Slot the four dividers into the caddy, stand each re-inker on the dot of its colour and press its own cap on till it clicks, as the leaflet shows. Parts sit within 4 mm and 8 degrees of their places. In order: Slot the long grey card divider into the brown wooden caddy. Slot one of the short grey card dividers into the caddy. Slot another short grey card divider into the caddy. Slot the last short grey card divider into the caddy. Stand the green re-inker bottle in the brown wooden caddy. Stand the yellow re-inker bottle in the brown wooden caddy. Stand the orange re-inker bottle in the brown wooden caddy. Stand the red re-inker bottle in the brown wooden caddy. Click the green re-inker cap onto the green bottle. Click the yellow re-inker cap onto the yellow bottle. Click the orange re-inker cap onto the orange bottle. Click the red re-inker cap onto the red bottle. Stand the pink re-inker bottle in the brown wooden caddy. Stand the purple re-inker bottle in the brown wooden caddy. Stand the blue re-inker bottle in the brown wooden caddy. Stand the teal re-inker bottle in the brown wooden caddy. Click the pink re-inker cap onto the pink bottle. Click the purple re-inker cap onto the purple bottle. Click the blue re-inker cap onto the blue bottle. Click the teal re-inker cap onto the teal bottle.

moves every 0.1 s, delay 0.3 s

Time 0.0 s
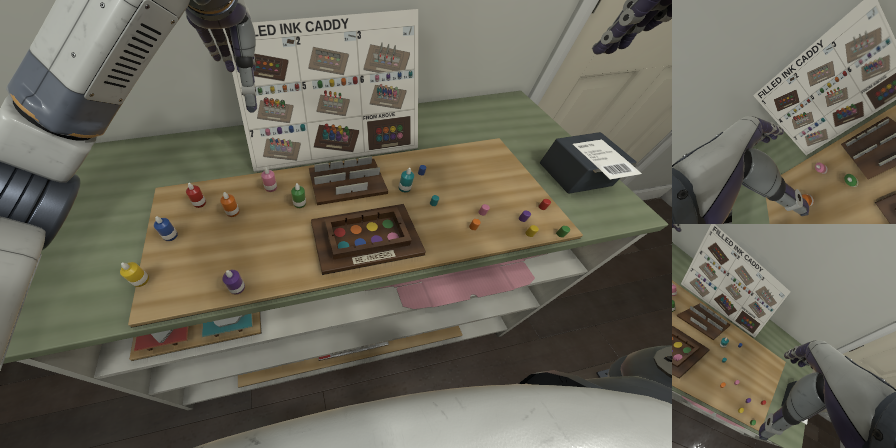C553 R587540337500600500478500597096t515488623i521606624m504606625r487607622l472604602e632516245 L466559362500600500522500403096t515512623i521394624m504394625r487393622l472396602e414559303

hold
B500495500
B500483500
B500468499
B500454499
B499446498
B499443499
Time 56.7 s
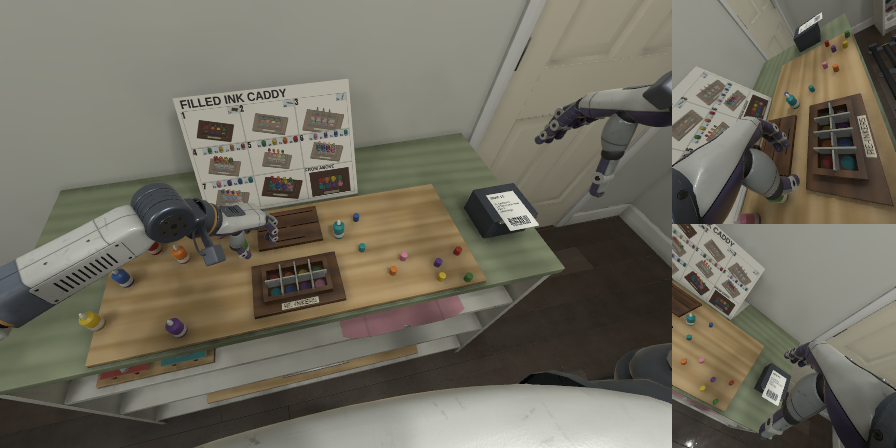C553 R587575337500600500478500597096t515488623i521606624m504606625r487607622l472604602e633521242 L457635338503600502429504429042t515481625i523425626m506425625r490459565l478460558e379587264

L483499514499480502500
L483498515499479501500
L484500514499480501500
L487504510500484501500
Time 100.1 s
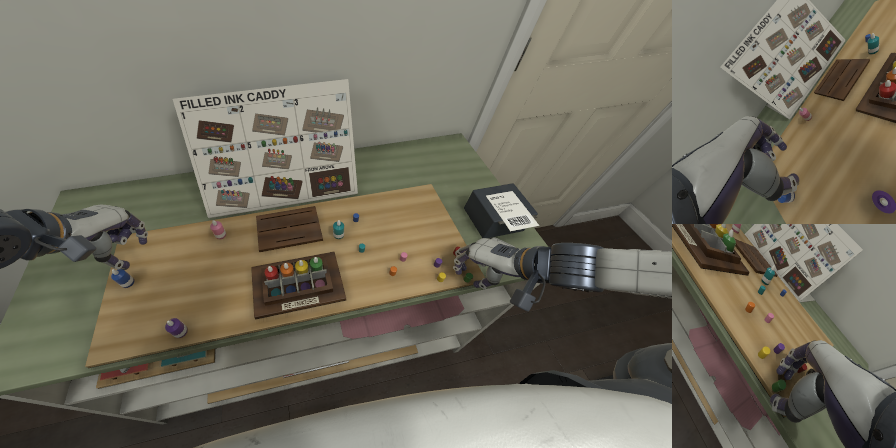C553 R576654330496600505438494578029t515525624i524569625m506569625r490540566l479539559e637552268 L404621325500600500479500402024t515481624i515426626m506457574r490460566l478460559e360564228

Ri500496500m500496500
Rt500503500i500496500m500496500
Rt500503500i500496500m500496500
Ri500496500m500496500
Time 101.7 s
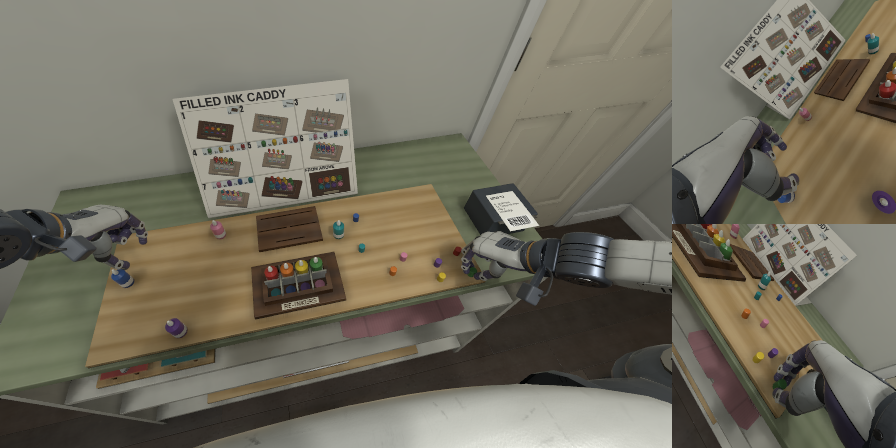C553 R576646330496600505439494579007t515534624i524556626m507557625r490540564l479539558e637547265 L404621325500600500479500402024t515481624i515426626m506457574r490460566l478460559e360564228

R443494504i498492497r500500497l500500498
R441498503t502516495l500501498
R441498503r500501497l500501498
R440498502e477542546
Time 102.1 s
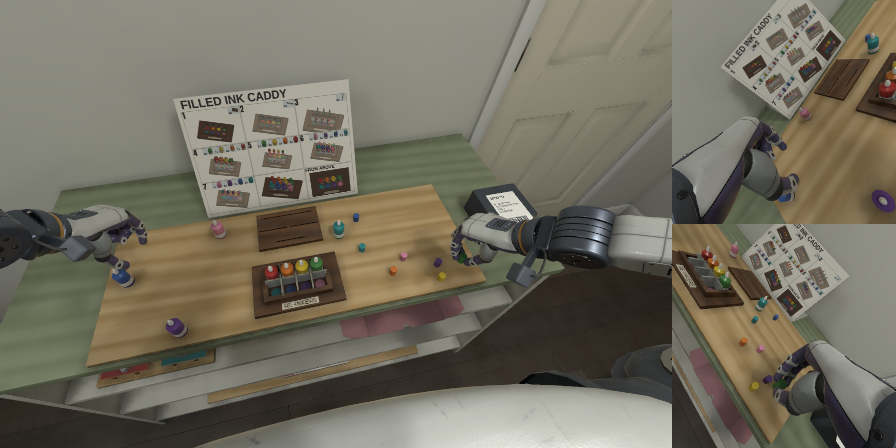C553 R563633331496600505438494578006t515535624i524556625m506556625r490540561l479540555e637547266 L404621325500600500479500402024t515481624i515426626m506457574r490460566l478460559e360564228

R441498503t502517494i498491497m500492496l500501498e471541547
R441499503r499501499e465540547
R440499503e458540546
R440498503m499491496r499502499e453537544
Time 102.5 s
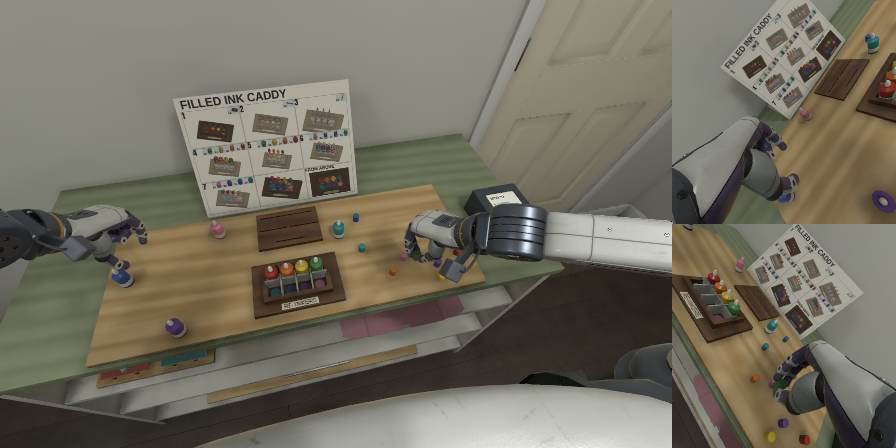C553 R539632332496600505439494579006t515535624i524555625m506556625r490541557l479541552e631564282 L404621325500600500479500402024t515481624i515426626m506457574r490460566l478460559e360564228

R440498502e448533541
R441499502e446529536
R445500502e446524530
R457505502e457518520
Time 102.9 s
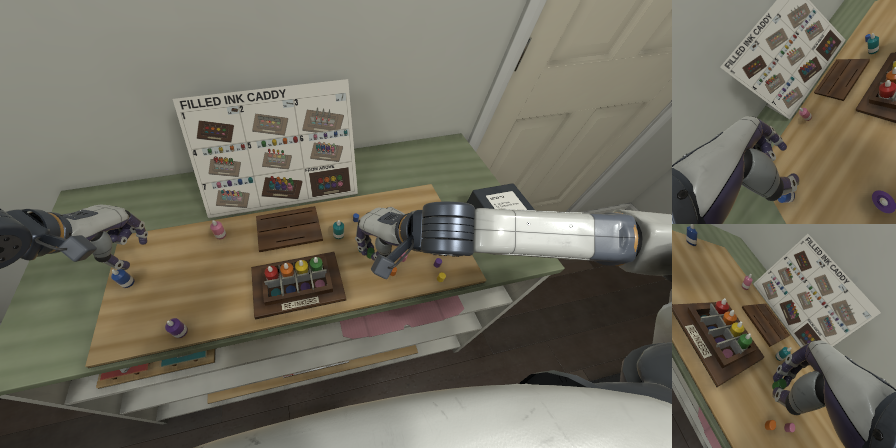C553 R515632333496600505438494579006t515535624i525555625m507556625r490542556l478542551e615579301 L404621325500600500479500402024t515481624i515426626m506457574r490460566l478460559e360564228

R471508501
R486507501
R495504500
hold
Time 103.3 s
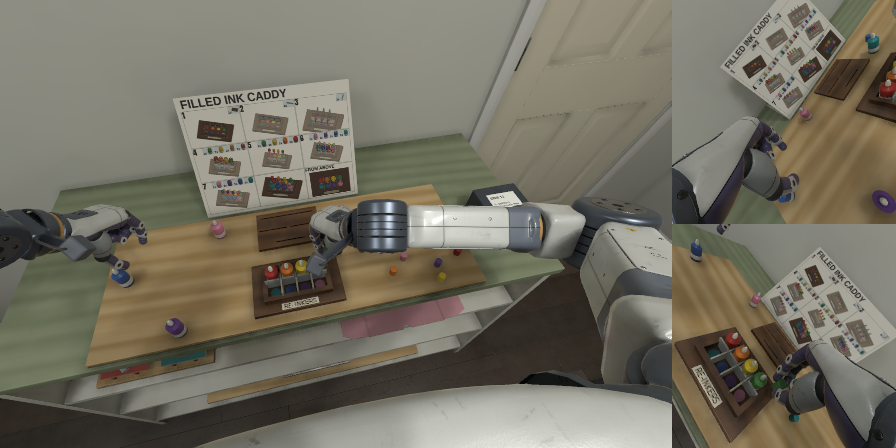C553 R493632333497600505438494579006t515535624i525555625m506556625r490543556l478542551e594589313 L404621325500600500479500402024t515481624i515426626m506457574r490460566l478460559e361564228

hold
hold
hold
hold
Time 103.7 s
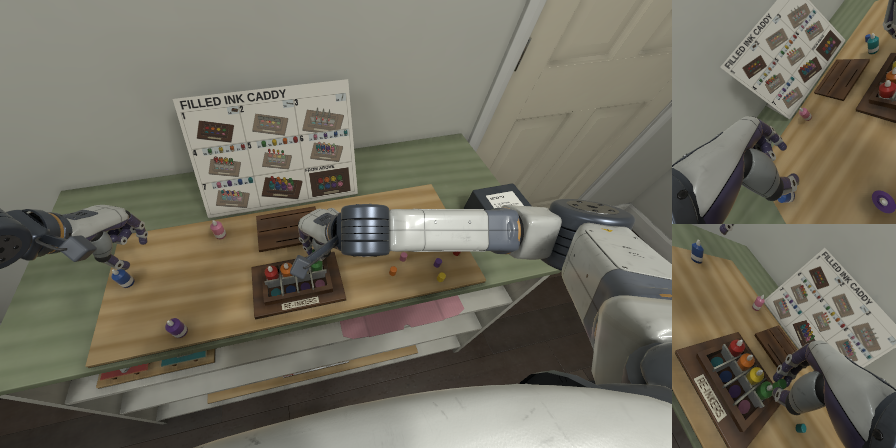C553 R490634333496600505438494579006t515535624i525555625m506556625r490543556l478542551e590591314 L404621325500600500479500402024t515481624i515426626m506457574r490460566l478460559e360564228

R500500500
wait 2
R499504500
R498508499
R498510499t503517494i497491496
R499510500
R500508500
R500506500
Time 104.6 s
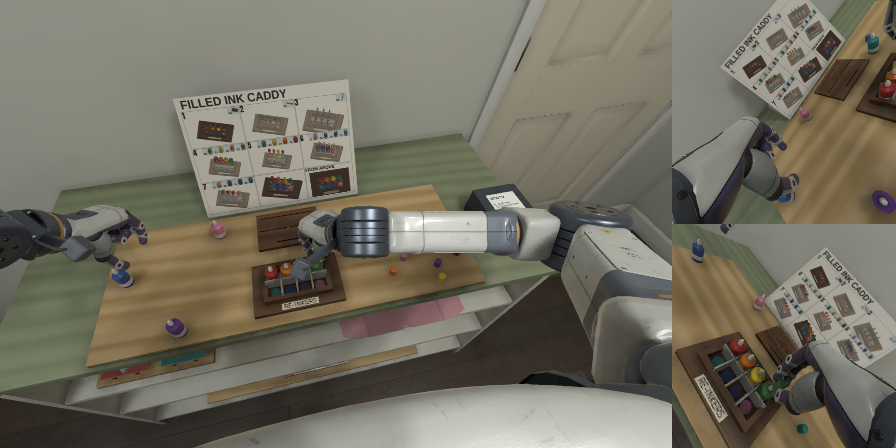C553 R489636333496600505438494578006t515535624i525555625m506556625r490543556l478542551e590592313 L404621325500600500479500402024t515481624i515426626m506457574r490460566l478460559e360564228

R500505500
R500507500
R501509500
R501511500
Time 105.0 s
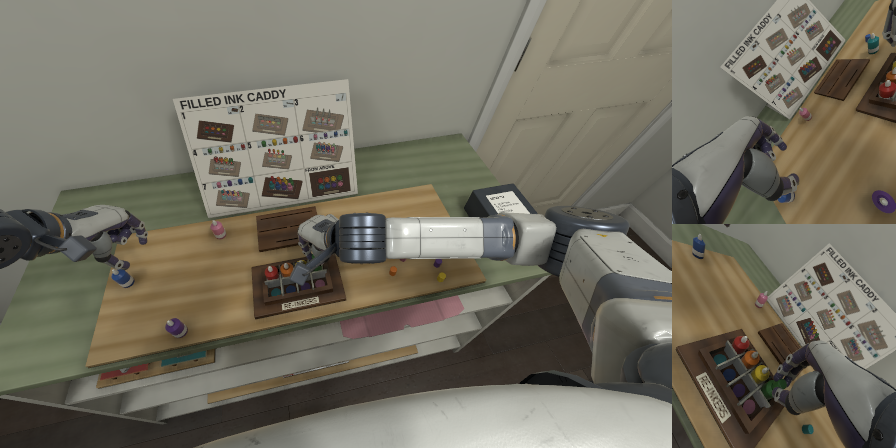C553 R489639333496600505438494579006t516535624i524556625m506555625r490543556l478542551e590594313 L404621325500600500479500402024t515481624i515426626m506457574r490460566l478460559e360564228

hold
hold
R501504500
R501499500
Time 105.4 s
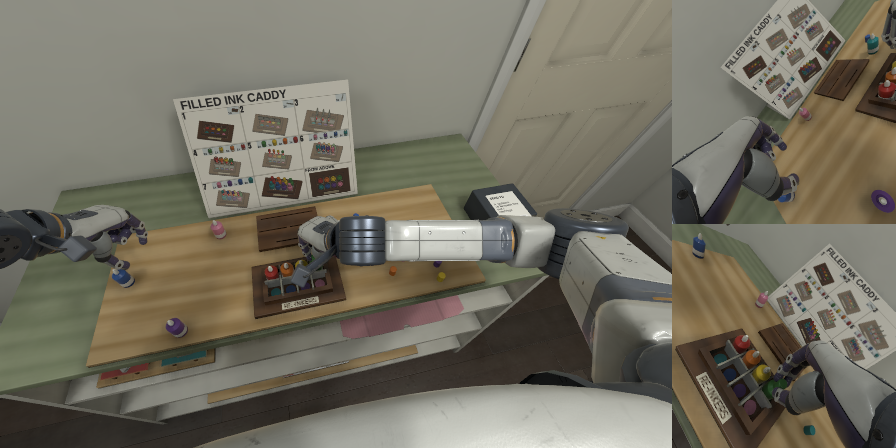C553 R488640334496600506438493578005t516535624i524555625m506555625r490543556l478542551e590594313 L404621325500600500479500402024t515481624i515426626m506457574r490460566l478460559e360564229

R501494500
R501491500
R500491500
hold
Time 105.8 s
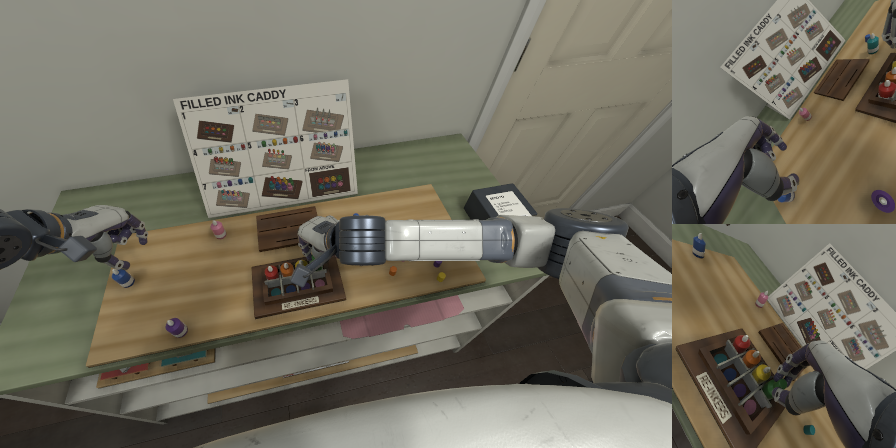C553 R489640333496600505438493578006t516535624i524555625m506555625r490543556l478542551e590594312 L404621325500600500479500402024t515481624i515426626m506457574r490460566l478460559e360564228

hold
hold
hold
R500503500
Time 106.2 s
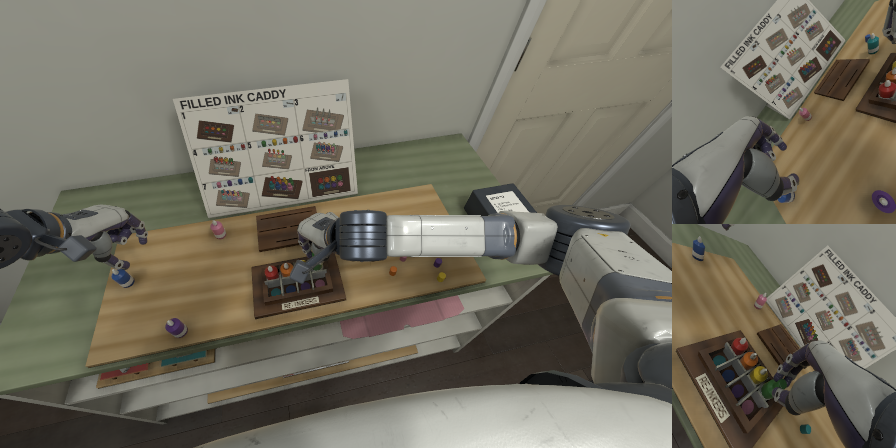C553 R489637333496600505438494579006t516535624i524555625m506555625r490543556l478542551e590593313 L404621325500600500479500402024t515481624i515426626m506457574r490460566l478460559e360564228

R500506500
R500508500
R500508500t501513495i499493498m500494497
Rt500505499i500498499m500498499
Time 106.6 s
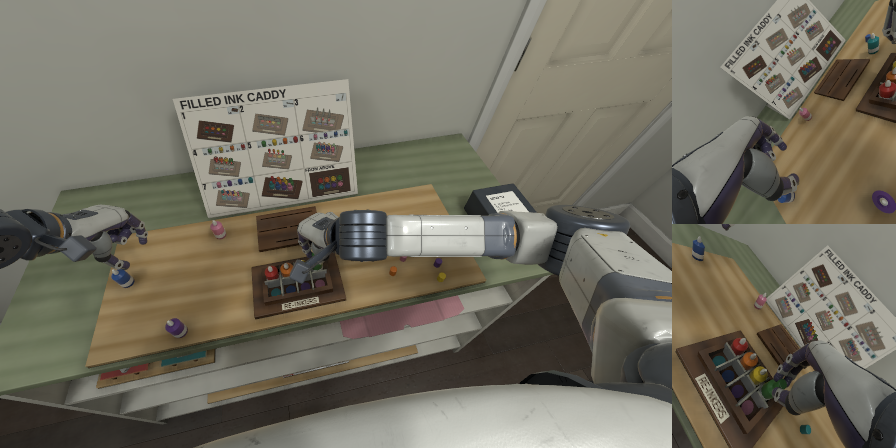C553 R489637333496600505438494579006t516535624i524555625m506555625r490543556l478542551e590593313 L404621325500600500479500402024t515481624i515426626m506457574r490460566l478460559e360564228

Rt500499500i500501500m500501500
Rt500497500i500503500m500503500
Rt500496500i500505500m500505500
Rm500504500
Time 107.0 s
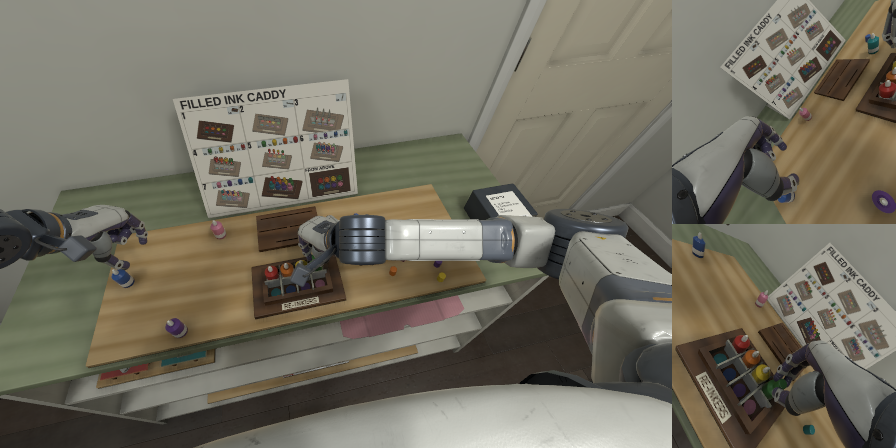C553 R489640333496600505438494578006t516534624i524556625m506555625r490543556l478542551e590595312 L404621325500600500479500402024t515481624i515426626m506457574r490460566l478460559e360564228

Ri499504500m500504500
Rt500501500m500503500r500500503l501498502
Rt500501500r500499504l501498506
Ri500501500r500498507l500499504
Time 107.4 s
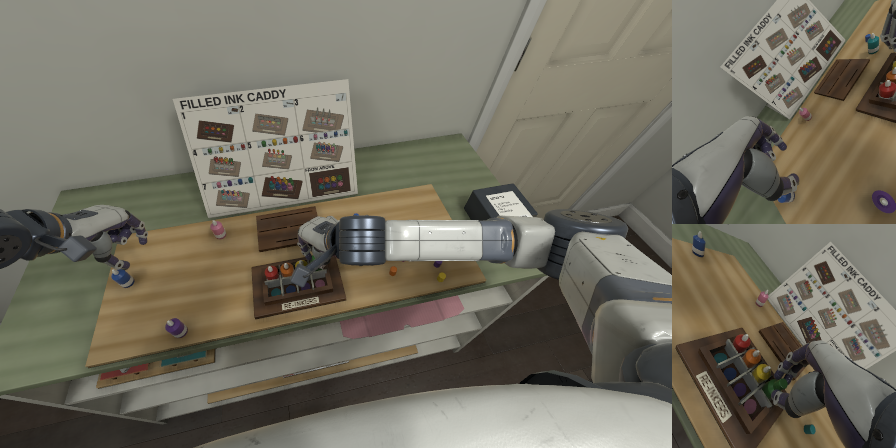C553 R489640333496600505438494579015t516530624i524560625m506560625r490543556l478542551e590595312 L404621325500600500479500402024t515481624i515426626m506457574r490460566l478460559e360564228

Rt499500500r500499504l500499503
Rr500501503l500500502
R500498500r500500502e500496503
R501488500r500500502l500500502
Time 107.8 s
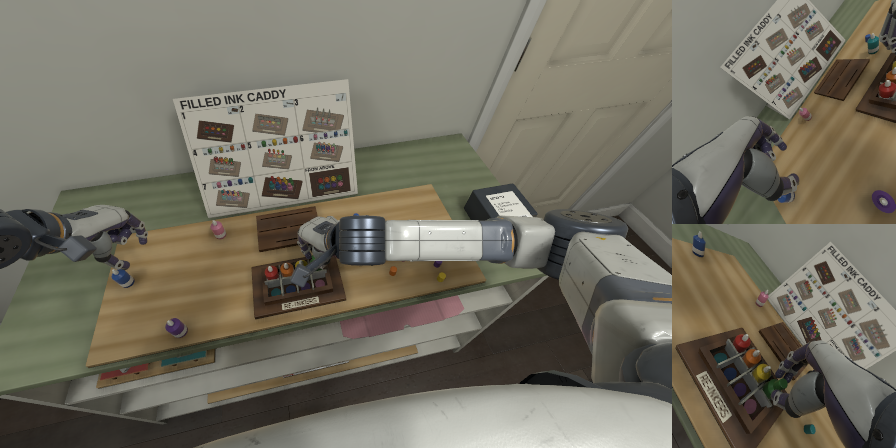C553 R489640333496600505438494579017t516531624i523562625m506563625r490541561l479540555e590595312 L404621325500600500479500402024t515481624i515426626m506457574r490460566l478460559e360564228

R504478500t500494500i500506500m500506500
R520474499500498500500r500500502l501500502
R538479498500496500500r500499501
R553488498500495500500r500499501
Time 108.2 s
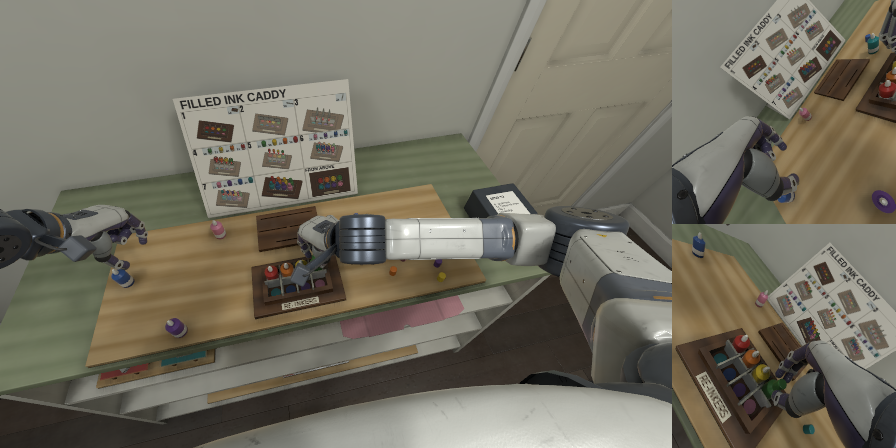C553 R489639333496600505438494579017t515531624i523563625m506563625r490541564l478539558e590593313 L404621325500600500479500402024t515481624i515426626m506457574r490460566l478460559e360564228

R558496497500494500500
R559501497499494500500e556465461
R560503497499494500500e552459457
R560503497500494500500
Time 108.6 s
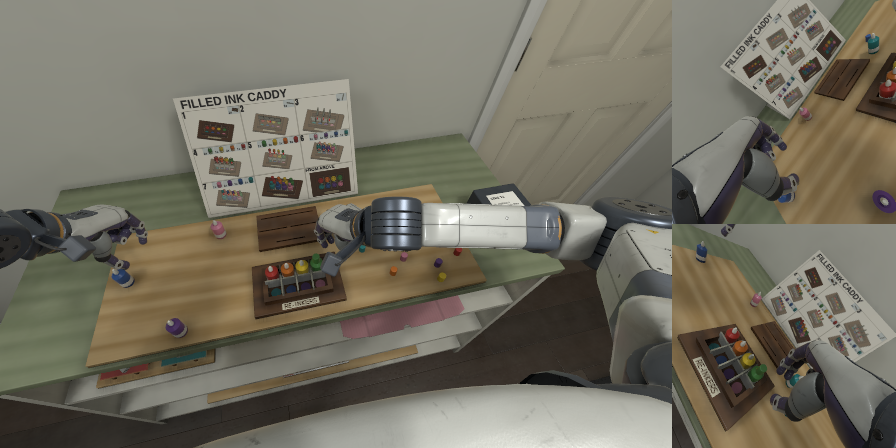C553 R502630333496600505435494576029t515525624i523569625m506569625r490540566l479539559e604585308 L404621325500600500479500402024t515481624i515426626m506457574r490460566l478460559e361564228

R560502497500494500500
R560502497500494500500
R560503498499494500500
R559506498499494500500
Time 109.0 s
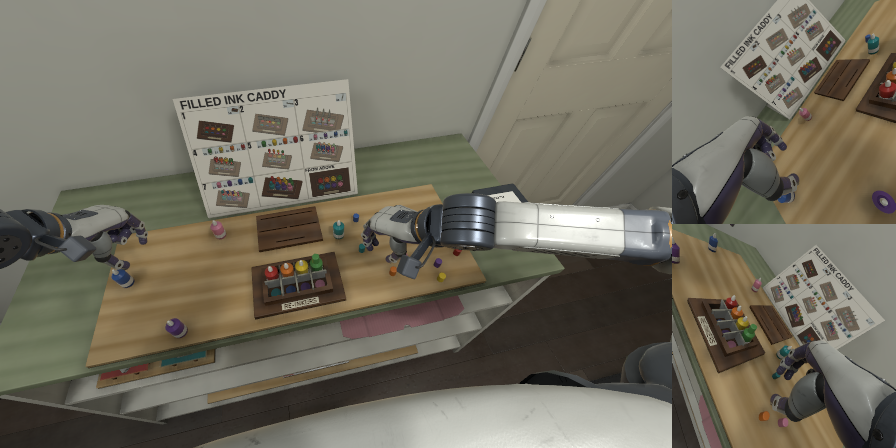C553 R526631332496600505429494570029t515525624i523569625m506569625r490540566l479539559e625570291 L404621325500600500479500402024t515481624i515426626m506457574r490460566l478460559e360564228

R556510498500495500500
R540523499500496500500
R522534500
R508537500
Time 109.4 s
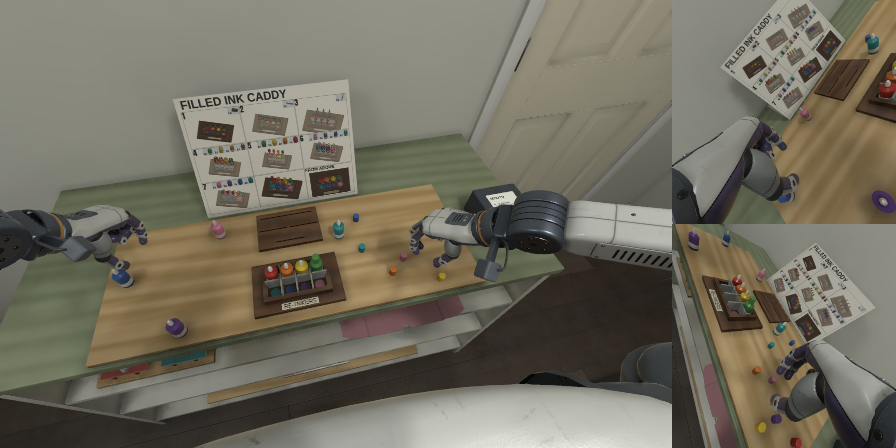C553 R550632331495600504423494564029t515525624i523569625m506569625r490540566l479539560e635554273 L404621325500600500479500402024t515481624i515426626m506457574r490460566l478460559e360564228

R502529500
R500517499
R500507499
R500502500
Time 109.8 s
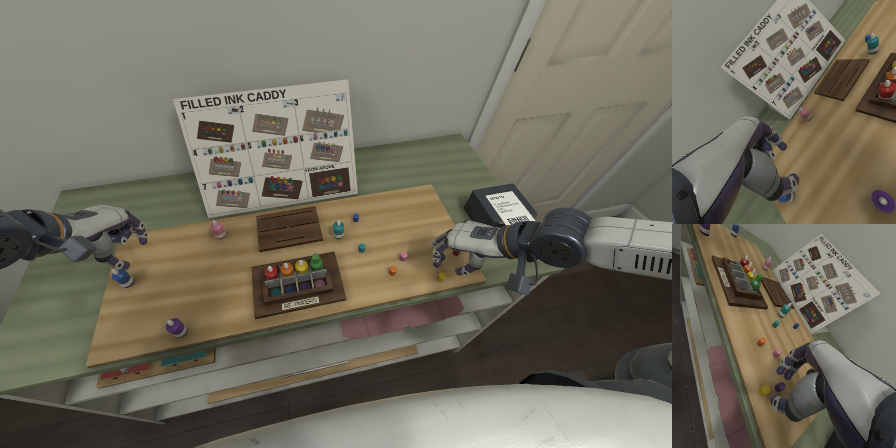C553 R561644331495600503421494561029t515525624i523569625m506569625r490540566l479539560e636553271 L404621325500600500479500402024t515481624i515426626m506457574r490460566l478460559e360564228

hold
hold
hold
hold
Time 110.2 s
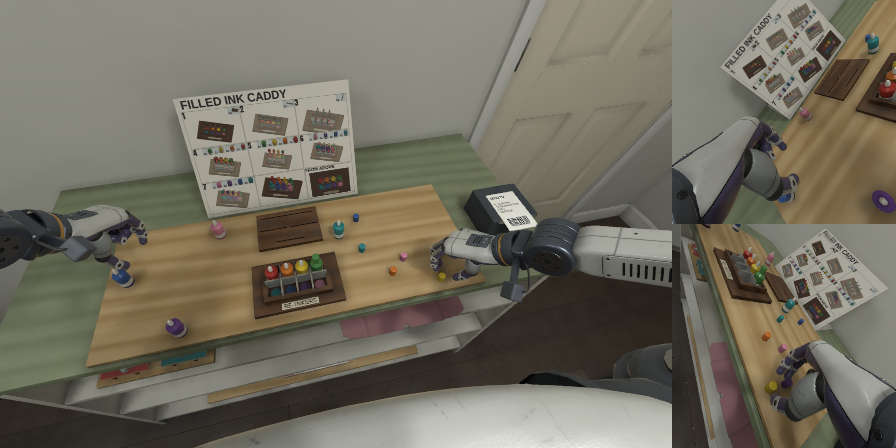C553 R561648330495600504421494561029t515525624i523569625m506569625r490540566l479539560e636555272 L404621325500600500479500402024t515481624i515426626m506457574r490460566l478460559e360564228

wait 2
R498506499
R497512499
R497516499
R499515500
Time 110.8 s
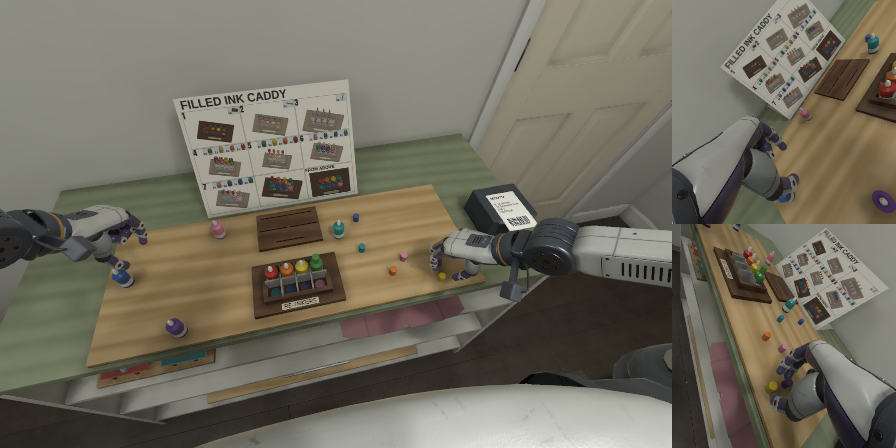C553 R561648330495600503421494561029t515525624i523569625m506569625r490540566l479539560e636555272 L404621325500600500479500402024t515481624i515426626m506457574r490460566l478460559e360564228

R500510500
hold
hold
Rt500505500i500496500m500496500
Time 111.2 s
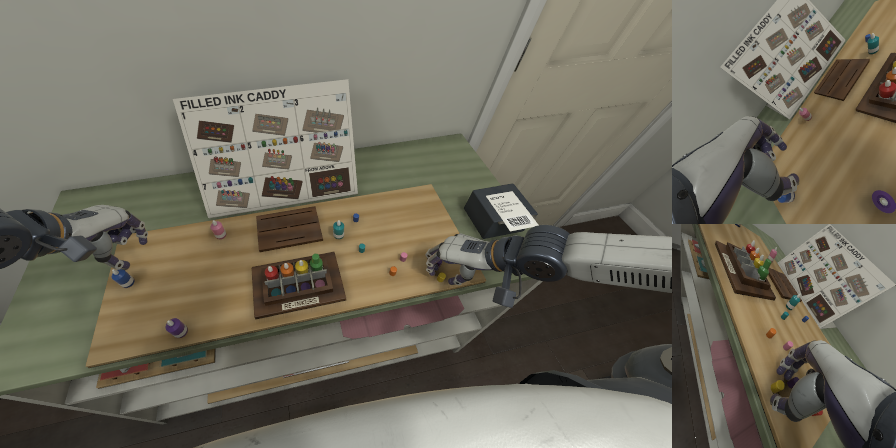C553 R560654330495600503421494561029t515525624i523569625m506569625r490540566l479539560e635558274 L404621325500600500479500402024t515481624i515426626m506457574r490460566l478460559e360564228

hold
Rt500505500i500495500m500496500
Rt500504500i500495500m500496500
Rt500504500i500495500m500496500
Rt500504500i500495500m500496500
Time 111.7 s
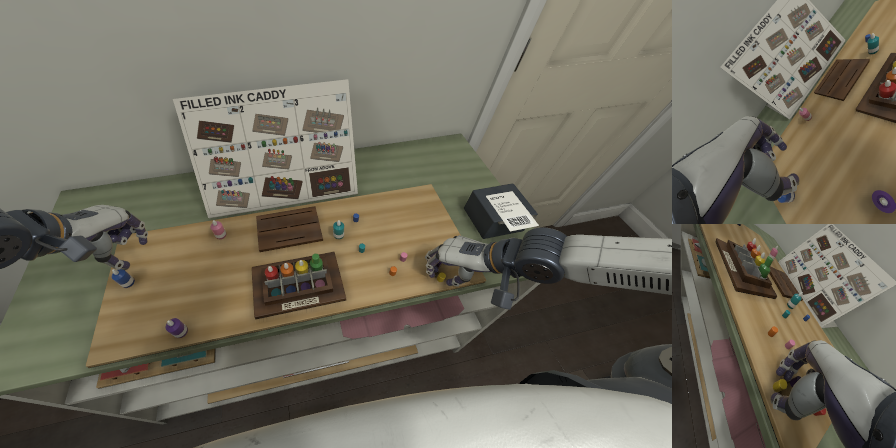C553 R560655330495600503421494561023t515528624i523566625m506566625r490540566l479539560e635559275 L404621325500600500479500402024t515481624i515426626m506457574r490460566l478460559e360564228

Rt500504500i500495500m500496500
Rt500504500i500495500m500496500
R500498500t500499500i500495500m500495500
R500490500t500505498i500498499m500499499
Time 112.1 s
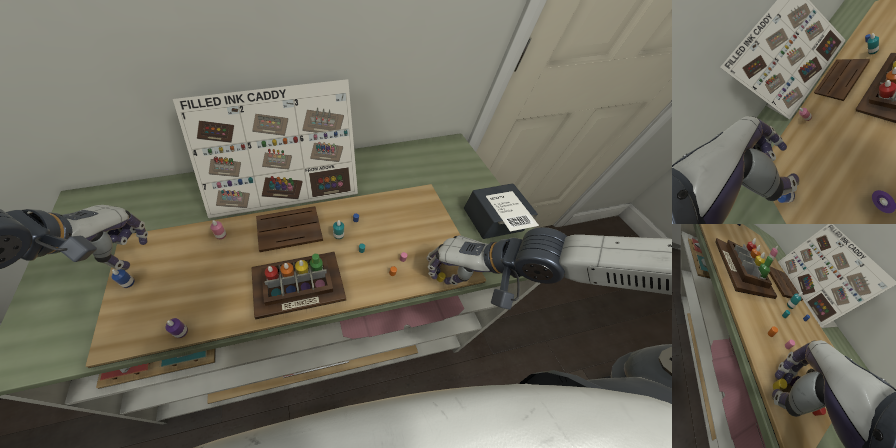C553 R560655330495600503421494561013t515533624i523560625m506561625r490540566l479539560e635559275 L404621325500600500479500402024t515481624i515426626m506457574r490460566l478460559e360564228

R500479500t501513496i499496498m500496498r500500498l500500498
R499464500t502521493i498494497m500494496r500500497
R497455500i498493497m499492496l501500497
R486456500i498491497m499491496r500500497
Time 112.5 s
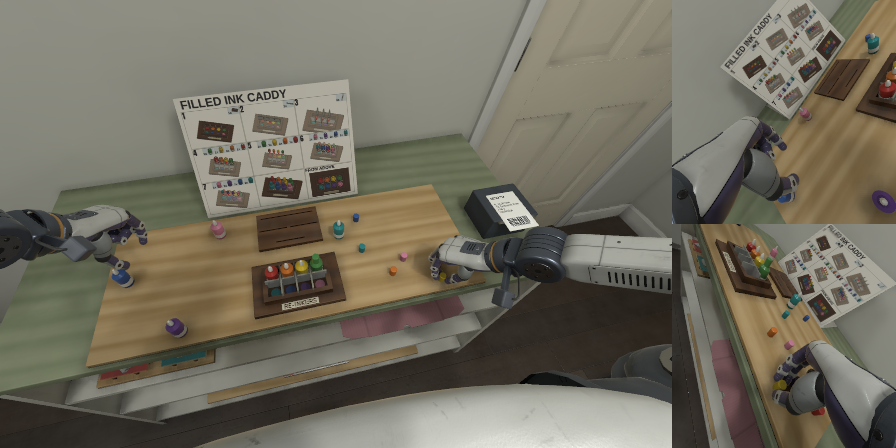C553 R560653330495600503421494561010t515532625i524556626m506558626r490540566l479539560e635558274 L404621325500600500479500402024t515481624i515426626m506457574r490460566l478460559e360564228

R472463500r500500497l501501498
R457478501t503514495m500492497l500500498
R448492502i499492497r500500497l500500498
R444499502t503515495l500500498e482533541
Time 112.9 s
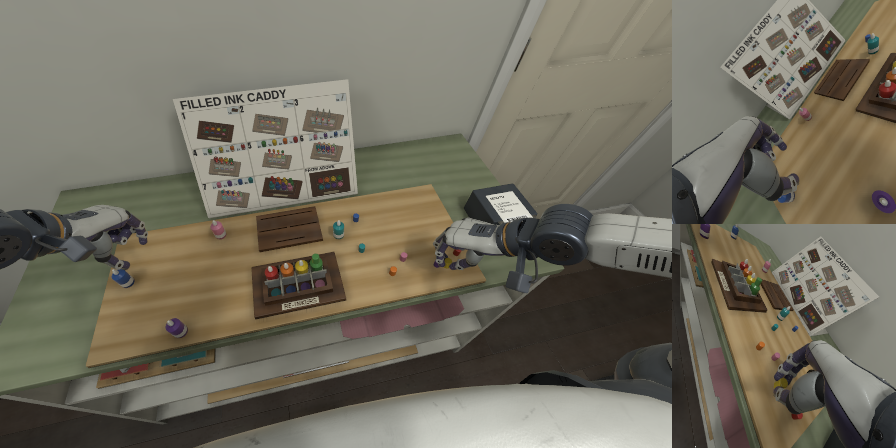C553 R559637330495600504421494561006t515537624i523557625m506559625r490540563l479539557e636551270 L404621325500600500479500402024t515481624i515426626m506457574r490460566l478460559e360564228

R442500502r500501497l500501498e478534544
R443499501e472534544
R443500501r500501498l500501498e466535544
R443499501
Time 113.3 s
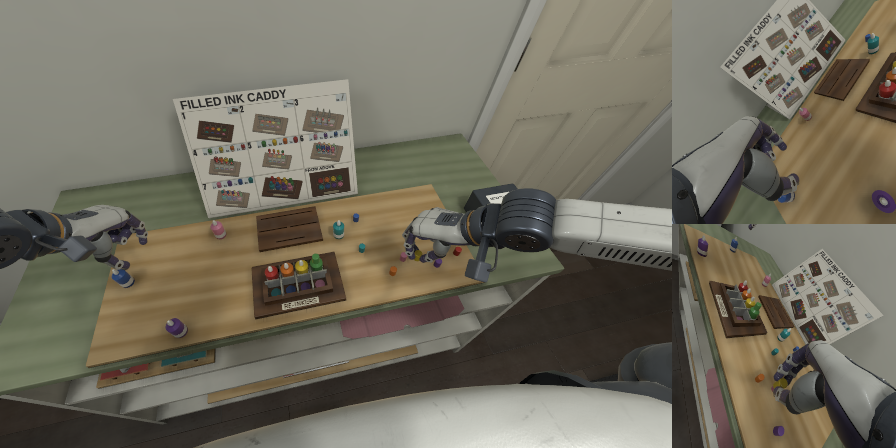C553 R539632330495600503421494561006t515536624i524557625m506558625r490540560l479540554e632561280 L404621325500600500479500402024t515481624i515426626m506457574r490460566l478460559e360564228

R443500501
R443499501r500501499l500501499
R444500501
R444500501
